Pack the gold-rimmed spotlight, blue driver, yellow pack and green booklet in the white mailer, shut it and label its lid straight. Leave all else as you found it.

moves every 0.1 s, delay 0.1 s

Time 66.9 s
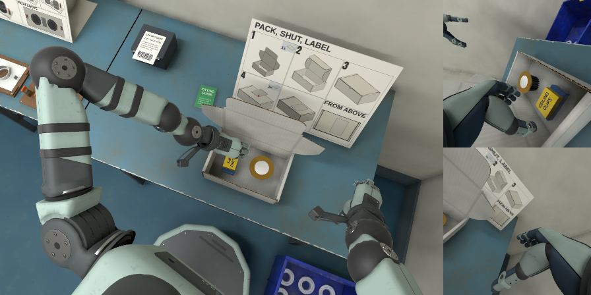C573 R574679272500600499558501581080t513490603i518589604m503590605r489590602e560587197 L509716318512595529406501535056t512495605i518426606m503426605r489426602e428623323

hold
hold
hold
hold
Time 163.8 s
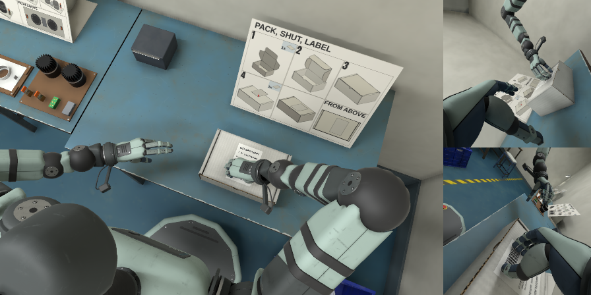C573 R515724296500600500409500541035t512515604i518563605m503563605r490564603e557613265 L457716313565574515428567483081t513510603i520411604m505411605r492466555e350660290

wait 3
Rt502501501
hold
R501496498t502497501i500504500m500505501r500503500
R501480498t502492500i500508500m500510500r500507500
R507467496500501501500t500489500i500510500m500511500r500510500
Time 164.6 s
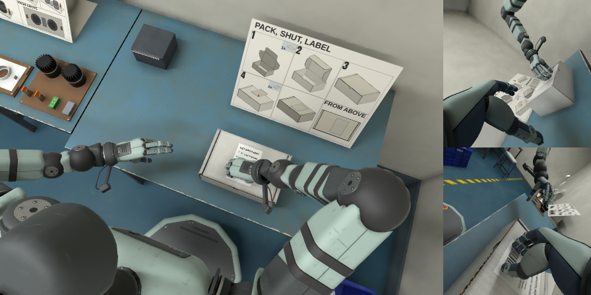C573 R515723296501600500409501541036t513515605i518563605m503564605r490564603e557612264 L457716313565574515428567483081t513511603i520411604m505411605r492466555e350660290

R519466491501503501500t499489499i500511500m500510499r500511499
R531474486500504500500t499489499i500511500m500509500r500511499
R541482484500505500500t499489500i500510500m500510500r500511500
R546488483500506500500t500489499i500510499m500510500r500508500
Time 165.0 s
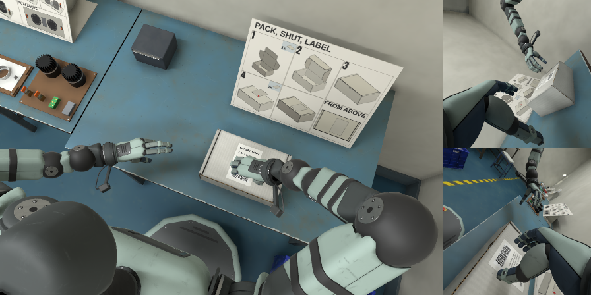C573 R522711293500600500411500545062t513502604i518577605m503578605r489577602e558602252 L457715313565574515428567483081t513511603i520411604m505411605r492466555e350660290

R546490482500506500500t500491499i500508499m500509500r500509500
R546490482500506500500
R545490482500506500500
R546490482499506500500
